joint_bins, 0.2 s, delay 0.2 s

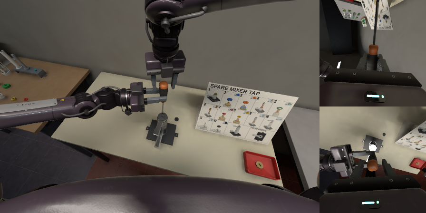R joints 135 12 -115 100 -68 41 -12, 445 -14 408, 0 0 -100, 13 -99 0, 56. L joints 82 60 -112 117 13 26 70, 444 -11 360, 13 -99 -4, 99 13 -1, 31. Torso joints 855. Base. Head 0 55. Camera 129 2 735, 57 0 -82, 0 -100 0

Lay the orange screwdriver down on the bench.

143 124 125 118 122 146 120 130 128 128 128 128 128 128 128 50 128 128 128 128 128 128
